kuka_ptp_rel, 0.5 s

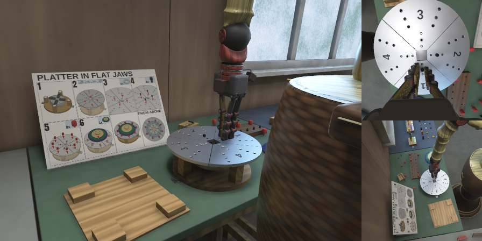R joints 4 28 32 111 2 9 -103, 462 -26 937, 0 0 -100, 99 12 0, 13. Torso joints 412. Camera -98 412 1202, 85 -43 -32, -44 -90 3

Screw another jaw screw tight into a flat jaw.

PTP_REL {A1 -0.30, A2 0.81, A3 -0.58, A4 -1.46, A5 -0.34, A6 1.26, A7 0.64}
GRIP(12.9)
